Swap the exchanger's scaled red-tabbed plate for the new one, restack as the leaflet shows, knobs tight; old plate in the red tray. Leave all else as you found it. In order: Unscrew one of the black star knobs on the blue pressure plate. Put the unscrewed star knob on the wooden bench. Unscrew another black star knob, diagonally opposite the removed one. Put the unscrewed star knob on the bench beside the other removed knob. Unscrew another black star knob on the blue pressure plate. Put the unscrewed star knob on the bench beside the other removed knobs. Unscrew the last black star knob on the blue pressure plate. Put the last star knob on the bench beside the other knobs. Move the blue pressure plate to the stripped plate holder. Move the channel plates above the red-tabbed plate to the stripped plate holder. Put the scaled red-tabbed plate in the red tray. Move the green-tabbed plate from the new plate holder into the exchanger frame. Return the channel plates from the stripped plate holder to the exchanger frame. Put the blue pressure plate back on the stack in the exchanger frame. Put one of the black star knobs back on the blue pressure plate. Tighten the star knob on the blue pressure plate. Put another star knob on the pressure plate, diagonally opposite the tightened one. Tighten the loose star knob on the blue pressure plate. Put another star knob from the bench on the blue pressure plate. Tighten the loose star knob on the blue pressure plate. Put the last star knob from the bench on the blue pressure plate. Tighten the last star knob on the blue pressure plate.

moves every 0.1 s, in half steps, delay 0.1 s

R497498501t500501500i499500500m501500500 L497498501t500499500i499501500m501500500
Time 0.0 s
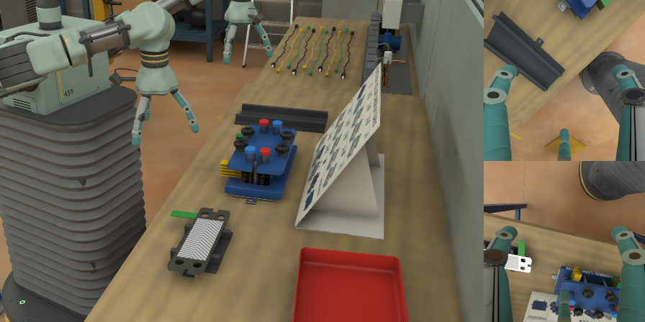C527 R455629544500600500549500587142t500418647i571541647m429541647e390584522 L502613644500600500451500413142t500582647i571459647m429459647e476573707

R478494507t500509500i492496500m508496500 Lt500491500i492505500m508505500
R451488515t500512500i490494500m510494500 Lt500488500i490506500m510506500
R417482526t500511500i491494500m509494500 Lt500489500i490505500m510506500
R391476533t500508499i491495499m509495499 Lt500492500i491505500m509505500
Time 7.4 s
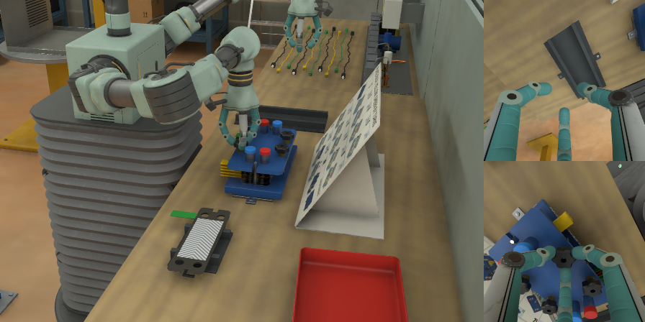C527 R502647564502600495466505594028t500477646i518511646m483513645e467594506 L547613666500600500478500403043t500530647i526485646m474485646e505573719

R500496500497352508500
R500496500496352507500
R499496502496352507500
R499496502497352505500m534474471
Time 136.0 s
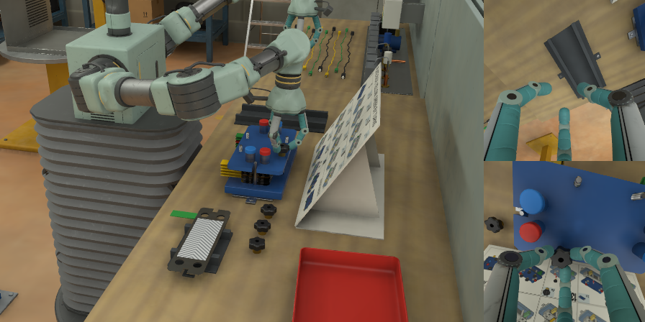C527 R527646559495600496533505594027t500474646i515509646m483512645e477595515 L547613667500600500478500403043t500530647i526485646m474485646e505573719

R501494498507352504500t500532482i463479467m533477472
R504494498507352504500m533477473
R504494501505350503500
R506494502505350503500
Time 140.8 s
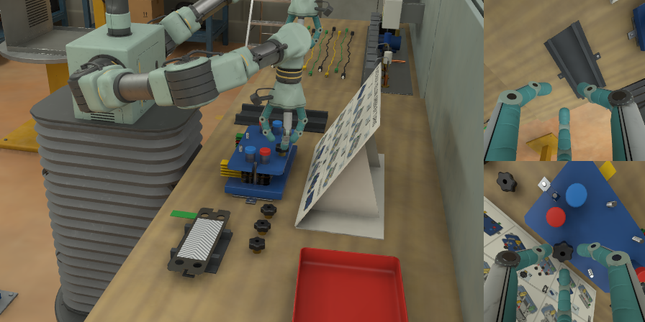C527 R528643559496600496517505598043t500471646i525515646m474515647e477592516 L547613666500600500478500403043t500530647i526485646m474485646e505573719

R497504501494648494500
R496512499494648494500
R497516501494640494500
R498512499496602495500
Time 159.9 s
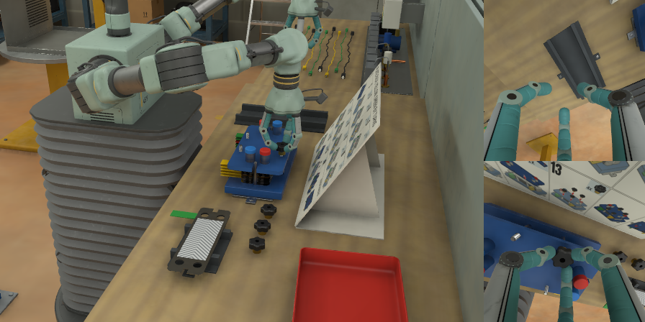C527 R528645557500600499482499402027t500476645i515511646m483514646e472582516 L547613666500600500478500403043t500530647i526485646m474485646e505573719

R497494512502356501500
R497494512502356501500
R495494511502356501500
R495494511500356500500
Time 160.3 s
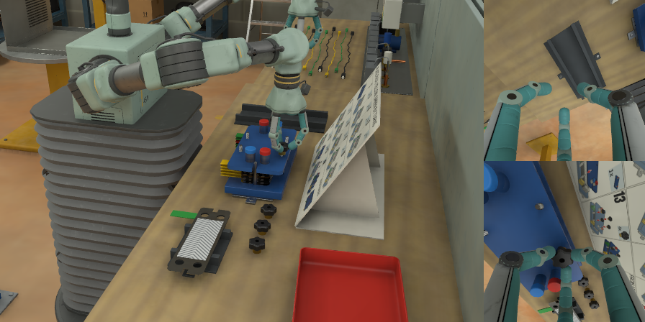C527 R529645558500600499558499419027t500476645i514511645m482513646e472581516 L547613666500600500478500403043t500530647i526485646m474485646e505573720

R494494508500356500500
R494494508500362500500t501530482i467475469
R494494506502400501500
hold
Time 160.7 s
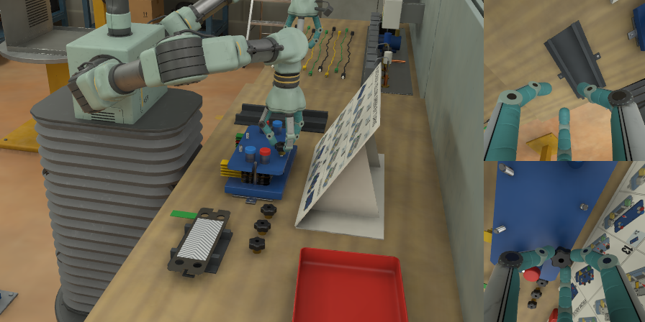C527 R528644559501600499598499482027t500475645i513510645m481512646e471580517 L547613667500600500478500403043t500530647i526485646m474485646e505573720

Rt500531483i469476471m533474472
hold
hold
R496496502t500529484i471477474m531476474
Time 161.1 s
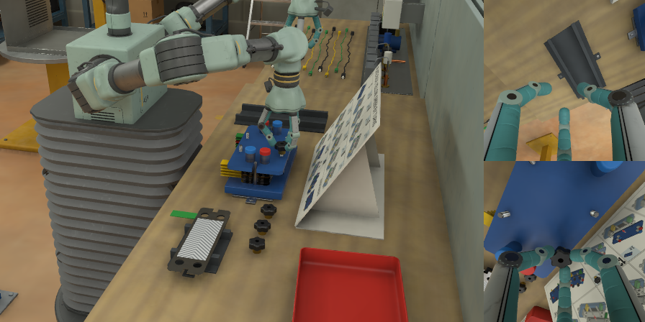C527 R528644559501600500599499490027t500475645i513510645m481512646e471580517 L547613666500600500478500403043t500530647i526485646m474485646e505573720

R497492501t500524488i477480481m525479481
R497480501500506500500t500521490i481481485m521481485
R497464501500512500500t500519492i484483488m518483488
R496450499500516500500t500518493i486485490m516484489
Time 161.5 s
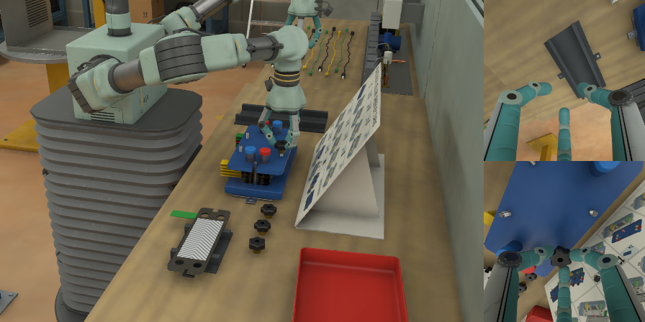C527 R529642559501600500599499488027t500473646i513509645m481511646e471578517 L547613666500600500478500403043t500530647i526485646m474485646e505573720

R494440491500520500500t500517493i488486491m515485490
R490442462500546500500t500512496i494491496m507490495
R481450427500576500500i495492497m506491496
R475466397500604500500i496492497m506492496
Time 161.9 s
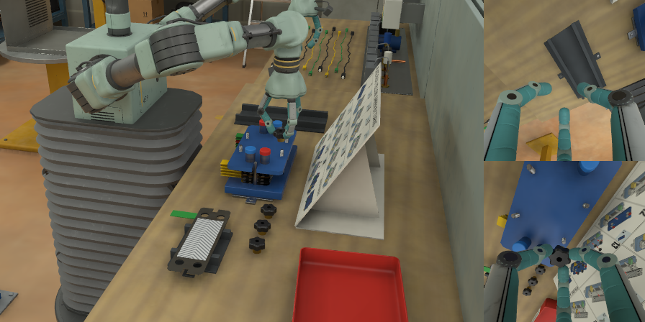C527 R527633554500600500594500467029t500471647i514508645m480509646e467574516 L547613667500600500478500403043t500530647i526485646m474485646e505573719

R469482381500620500500
R467492377500626500500t500514495i495492496m507492496
R466496374500630500500t500515494i493491495m509491495
R468496375500630500500t500516494i492490494m510490494
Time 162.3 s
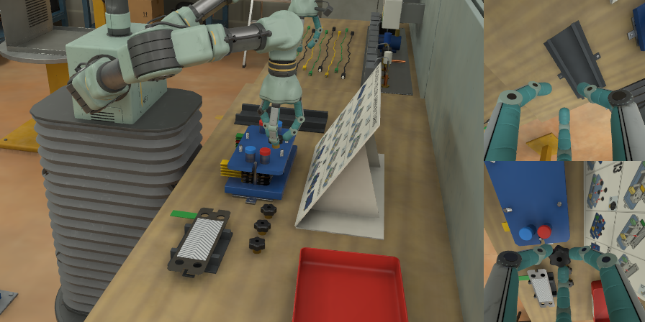C527 R523631535500600500551500414029t500471647i514508646m480510646e457576507 L547613666500600500478500403043t500530647i526485646m474485646e505573719

R468498375500630500500m511489494
R467498377500630500500
R468498375498630499500
R467498377500630500500
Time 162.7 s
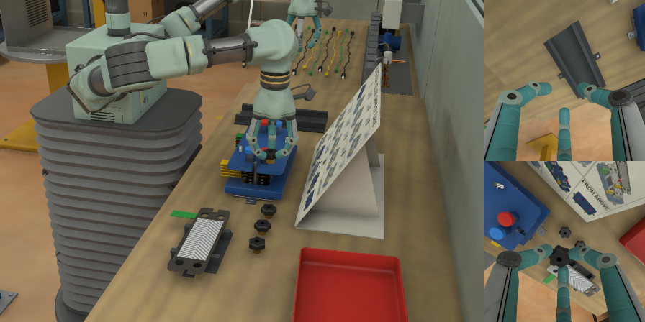C527 R518631514500600500480500402029t500472647i514507645m480509646e448579500 L547613666500600500478500403043t500530647i526485646m474485646e505573719

R468498375498630499500
R467504377500630500500
R469510378500628500500
R468526382500624500500i493490495m510490494
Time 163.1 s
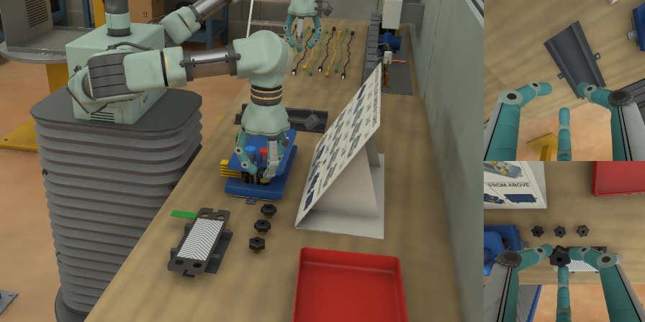C527 R513632494500600501419501441029t500472647i514507645m480509646e442583495 L547613666500600500478500403043t500530647i526485646m474485646e505573719

R469544388499618502500
R472566402499604502500
R477584415497590501500
R483600436498568499500
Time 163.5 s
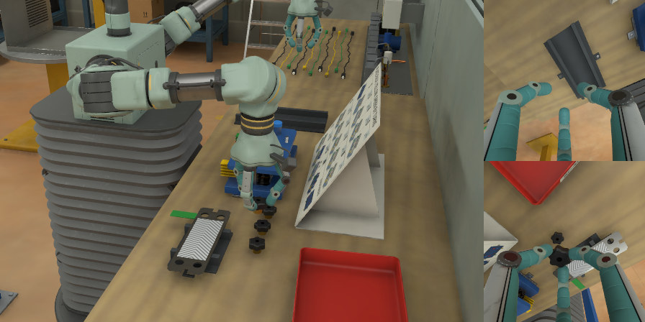C527 R508642476500600501400500499029t500472647i514507645m480509646e440590492 L547613666500600500478500403043t500530647i526485646m474485646e505573719

R487608455498550499500
R491602474498530499500t500514495i495493497m508491496
R494590487t500512496i497495498m506493497
R498564496
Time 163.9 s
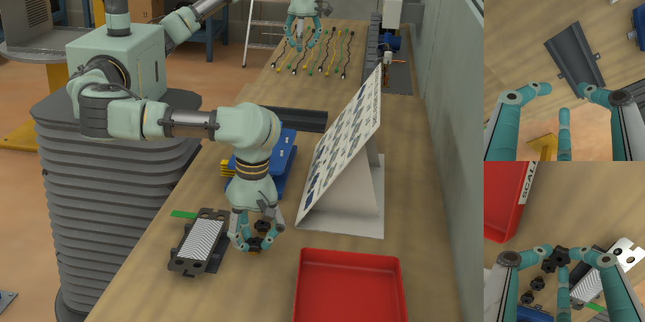C527 R507659470500600500402500522029t500472647i515508646m480510646e438599489 L547613666500600500478500403043t500530647i526485646m474485646e505573719

R499544502t500513495
Rt500514494i496494497
R498508503
hold
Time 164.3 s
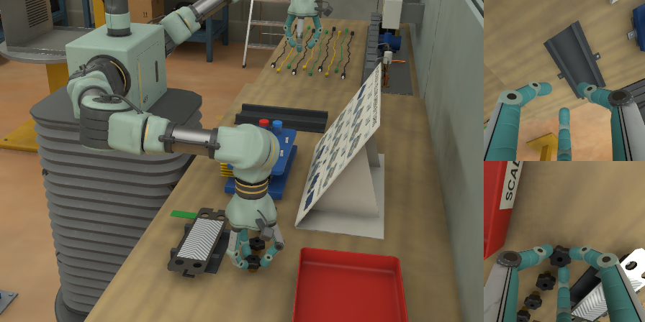C527 R507665469500600500402500522029t500472646i515508646m480511646e438602488 L547613666500600500478500403043t500530647i526485646m474485646e505573719

Rt500512496
hold
hold
Rt500513495m506491496
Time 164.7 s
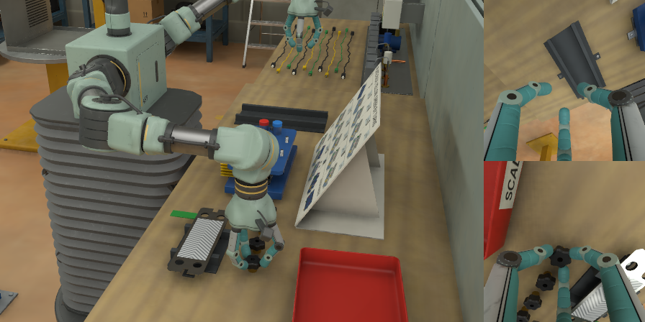C527 R507665469500600500402500522029t500472646i515508646m480511646e438602488 L547613666500600500478500403043t500530647i526485646m474485646e505573719

Rt500510496i497495498m505494497 L497498501500498500500
Rt500503499i499498499m502498499 L491504484500482500500
Rt500499500i501500500m499500500 L483508467500464500500
Rt500498500i502501500m498501500 L477514448500446500500
R501498503t500497500i503502500m497501500 L472516438500436500500
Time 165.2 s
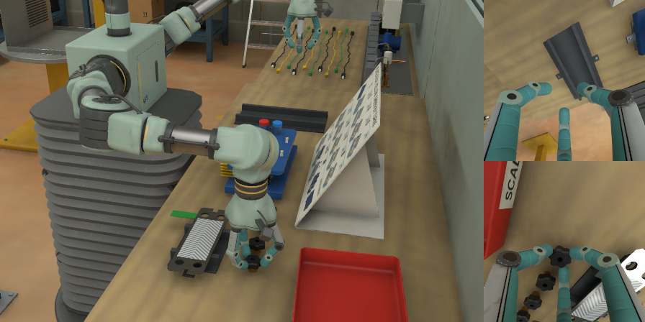C527 R507665470500600500402500522032t500471646i516509646m479511646e438602488 L546614663500600500489500401043t500530647i526485646m474485646e506574718

Rt500497500i503502500m497501500 L469518431500428500500
R502494504t500498500 L468520426500422500500
R501482503t500501500i507504500m497502500 L466520424498418499500
R501464503t500503500i507504500 L466522422498416499500
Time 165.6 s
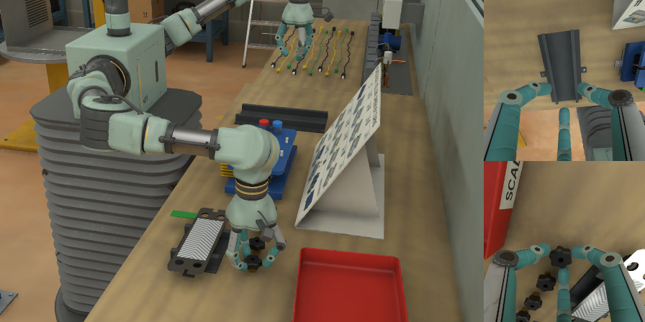C527 R507665470500600500402500522038t500468646i519510646m476512646e439602488 L542617653500600500523501403043t500530647i526485646m474485646e510576713

R500436507500502500500t500502500 L465522423498416499500
R500412514m499501500 L465522423500416500500
R500390529 L465520423500416500500
R503382545 L464520421499416502500e532536430
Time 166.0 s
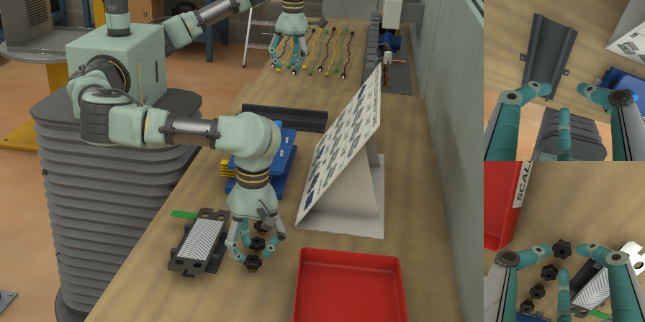C527 R508655471500600500403500522043t500470646i525514646m474514646e439597489 L536621638500600500569500428043t500530647i526485646m474485646e516581702

R505388571i500501500m500501500 L466520422500418500500
R508404592 L466522422498418499500
R511428613 L467522423500418500500
R510450625 L466522422498416499500
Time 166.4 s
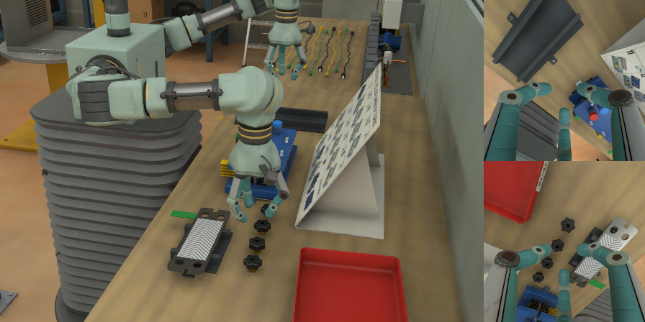C527 R509638481500600499403500523044t500470646i525515646m474515646e439588492 L531625625500600501594500467043t500530647i526485646m474485646e520586690

R512470633 L465520423499416502500
R513484636 L466520422498416499500
R514492637 L466520422500416500500
R513496639 L466522422500418500500
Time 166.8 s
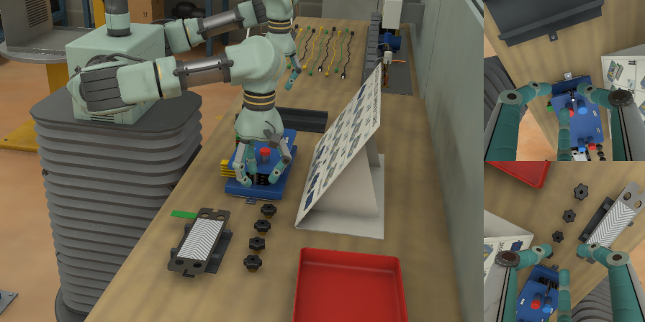C527 R511634502500600499403500523044t500470646i525515646m474515646e443586494 L525628612500600500599500513043t500530647i526485646m474485646e522591677

R513498639 L467526427500420500500
R513498639e555488532 L469532431498426499500
R513498639 L472538438498432499500
R513500639 L475544444498440499500
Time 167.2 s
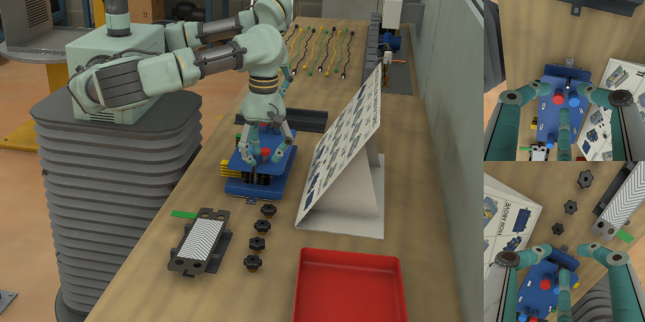C527 R514634525500600499403500523044t500470646i525515646m474515646e451584499 L520633600500600501584500555043t500530647i526485646m474485646e523597665

R511514630 L481546463500458500500
R511530616 L489542481500476500500
R506548581 L494538494
R502554547 L498534499
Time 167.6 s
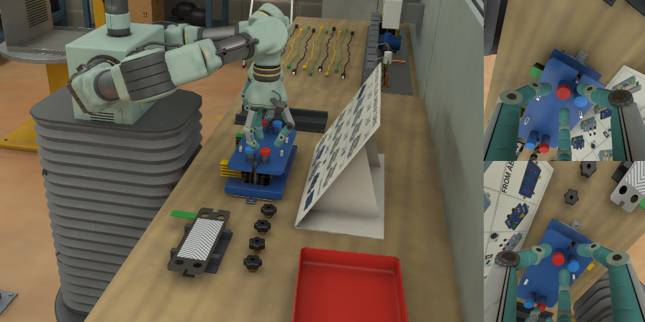C527 R516637545500600499403500523044t500470646i525515646m474515646e461585505 L518641593500600501569500573043t500530647i526485646m474485646e523603660

R499552519 L497530501
R499544504 L496526502
R497528501 L496516502
hold
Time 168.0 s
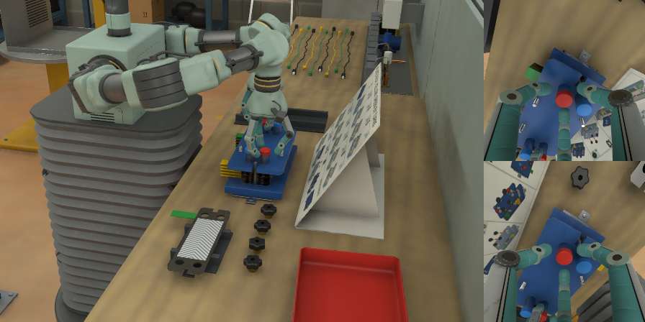C527 R517645549500600500403500523044t500470646i525515646m474515646e462589504 L517646593500600501569500573043t500530647i526485646m474485646e523607660

R498502503
hold
hold
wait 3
R501496503 L499498504
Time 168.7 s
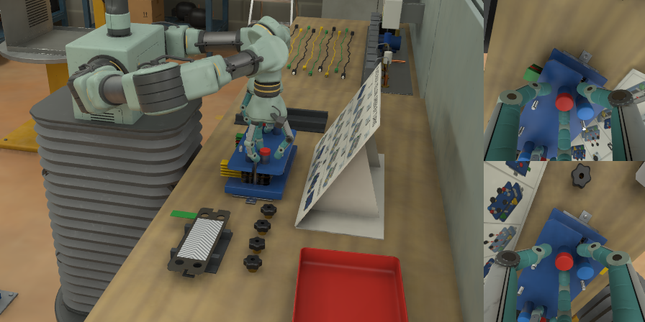C527 R517647549500600500403500523044t500470646i525515646m474515646e463590504 L517647593500600501569500573043t500530647i526485646m474485646e523607660

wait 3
R498498503 L499498502
hold
hold
Rt500504500i497498500m504498500 L499498502498498499500t500495500i496502500m504502500
R498498503500498500500 L497496501
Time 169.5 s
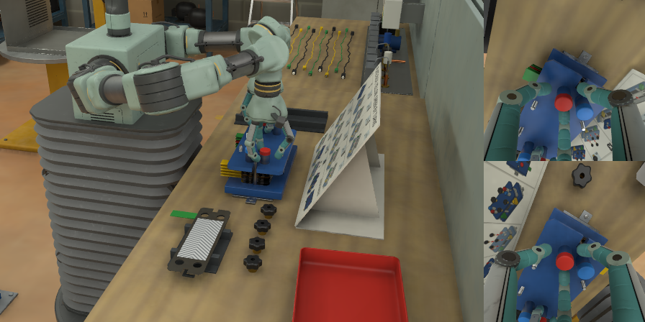C527 R517647549500600500403500523043t500471646i525515646m474515646e463590504 L518647593500600500569500573042t500529647i525485646m475485646e523607660

Rt500504500 Lt500495500i496502500m504502500
Rt500504500i497498500m504498500 L497496501t500495500i496503500m504502500
Rt500504500i497498500m504498500 Lt500495500i496503500m504502500
Rt500504500i497498500m504498500 Lt500495500i496503500m504502500
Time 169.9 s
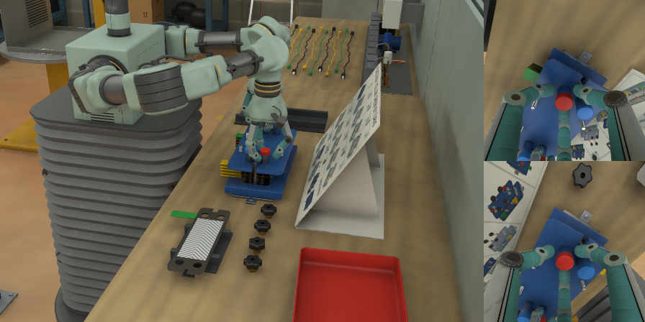C527 R517647549500600500402500522032t500476646i521512646m479512646e463590504 L518647593500600500568500573030t500522647i520488647m480488647e523608660

Rt500504500i497498500m504498500 Lt500495500i496502500m504503500
Rt500504500i497498500m504498500 Lt500495500i496502500m504503500
Rt500504500i497498500m504498500 Lt500495500i496502500m504503500
Rt500504500i497498500m504497500 Lt500500499i496502500m500500499
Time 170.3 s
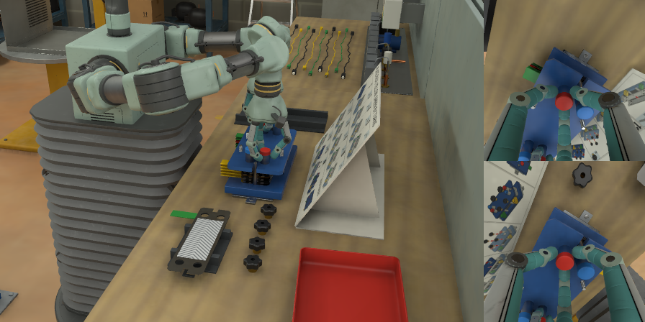C527 R517647549500600500402500522024t500481646i518510646m484510646e463590504 L518647593500600500568500573021t500518647i517491647m483490647e523608660

Rt500499500i496498500m504497500 Lt500492496i491505495m509505495
Rt500501500i499500500m501499500 Lt500478487i475515482m526515482
Rt500515493i482490490m517490489 Lt500472483i468518475m533519475
Rt500529483i468481475m532482474 Li470517476
Rt500535474i460476460m540477459 Lt500474485
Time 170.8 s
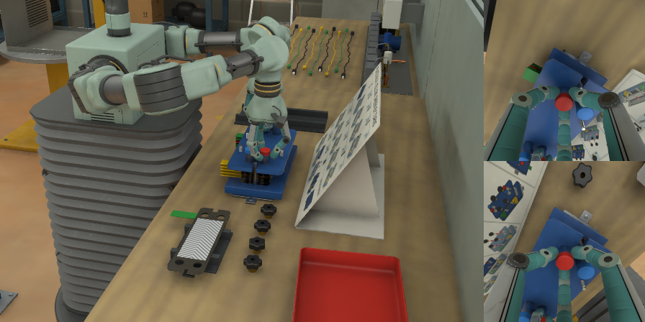C527 R517647549500600500402500522019t500483646i516510646m486508646e463590504 L518647593500600500568500573017t500515646i514492646m484491646e523608660

R496494502t500534475i461476461m539478461 Lt500472482i466518472m535520471
R496486502t500533476i461476462m538479462 L497486501t500469479i463520467m538522466
R496476502t500532477m538479463 L497478501t500467476i461522462m541523461
R496468502i462475462 L496470502
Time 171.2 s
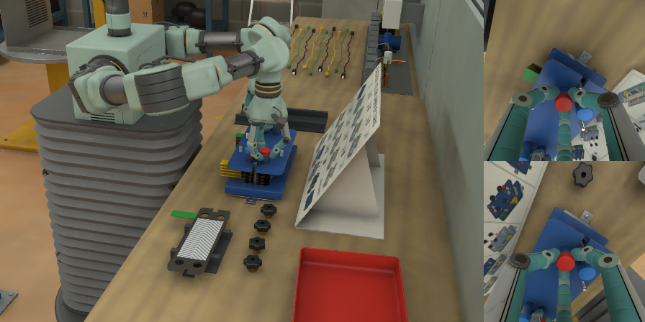C527 R517647549500600500402500522016t500485645i515510645m487507645e463590504 L518647593500600500568500574016t500515645i514492645m484492646e523608660

R496460502 L496462502
R496454502 L496456502
R496454502 L496456502
R498444503 L496458502
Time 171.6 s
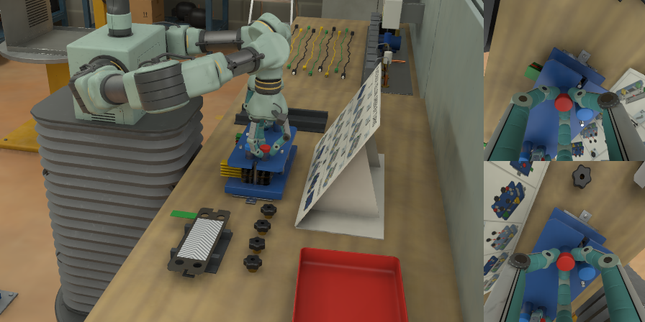C527 R517644549500600500402500522016t500485645i515510645m487507645e462588504 L518643593500600500568500574016t500514645i514492645m484492646e523604660

R498444503 L498452503
R498440506 L498446506
R500440514 L500440514
R508444539 L507446541
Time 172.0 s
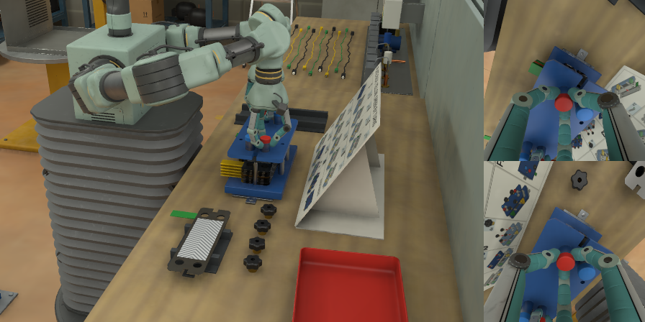C527 R517637549500600500402500522016t500485645i515510645m487507645e462583506 L518637593500600500568500573016t500514645i514493645m484492646e522599660

R518450570i462474462m539480463 L518452570
R528462595 L529466597
R534474612 L534478612
R536484615 L534488614i461521462
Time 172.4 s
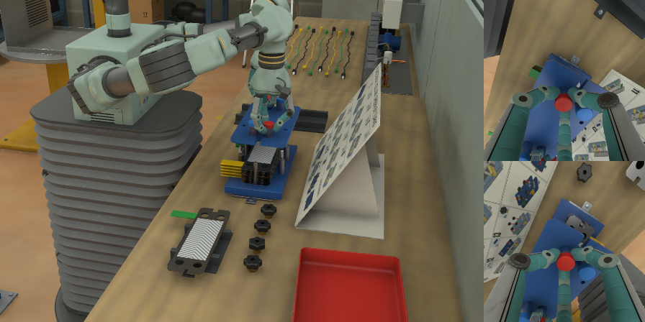C527 R520631559500600500402500522016t500485645i515510645m487507645e469579515 L521631603500600500568500573016t500514645i514492645m484492646e523595672

R534488614 L534490614500500500500
R533488613 L533490613
R533488613i463473462m539481463 L533488613
R534488614501500498500 L533490616
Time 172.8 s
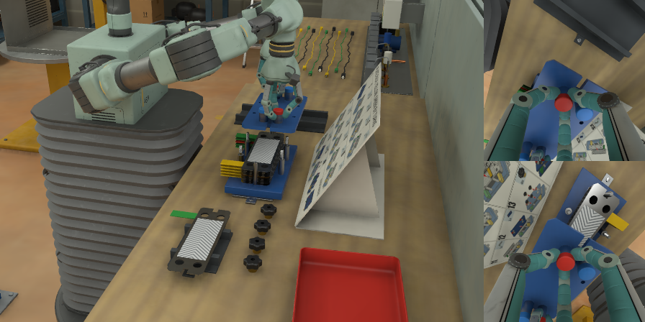C527 R527631578499600499402500522016t500485645i515510645m487507645e480579529 L528631621500600499568500574016t500514645i514492645m484492646e523596690

R534488614 L533490616502500501500
R534488614 L533490616
R534490614 L534490614
R534488612 L533490613i460520462m542522460
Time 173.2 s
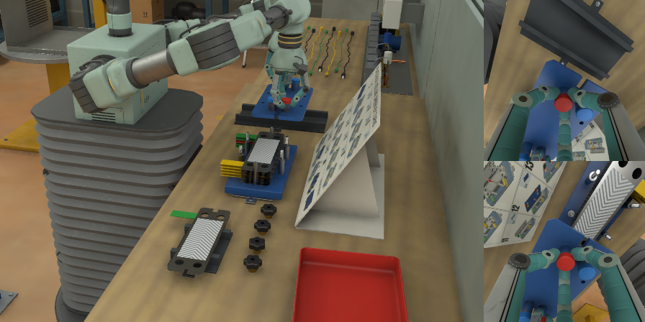C527 R533631596500600499402500522016t500485645i515510645m487507645e488578545 L534631640500600499568501574016t500514645i514492645m484492646e519595708

R532490610 L534490612
R533494609 L532496610e467510579
R531504608 L531504608e467518574
R531522600 L530524602e469528568
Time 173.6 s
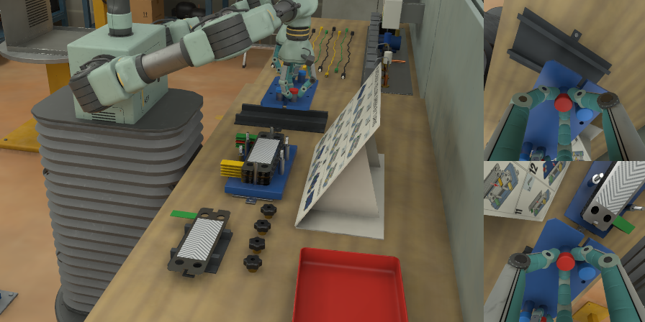C527 R540631615499600499402500522016t500485645i515510645m488507645e493579565 L541632659500600499568501574016t500514645i514492645m484491646e513596722

R528540591 L527542593e470534562
R521564572 L521564572e477548552
R515578553i463472461m539481464 L515578553e482552541
R506578531 L506578531e488552528
